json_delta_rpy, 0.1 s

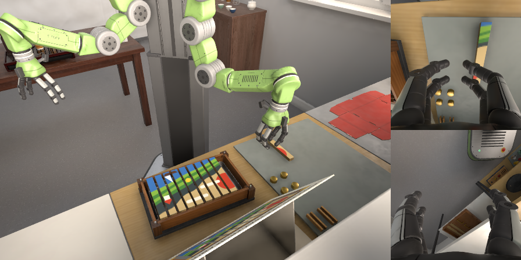R 348 -386 235, 0 0 -100, 0 100 0, 126, tips 18 -74 147, 18 74 147, -18 74 147, -18 -74 147. L 217 468 73, 5 -6 -100, -67 74 -8, 24, tips 19 20 147, 18 -20 147, -18 -20 146, -18 20 147. Base. Camera 1009 426 721, -75 -24 -61, -28 96 -3

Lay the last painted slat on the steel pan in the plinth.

{"left": {"position": {"x": -13.1, "y": 9.7, "z": -4.3}, "rotation": {"roll": 0.8, "pitch": 0.8, "yaw": 0.2}}}
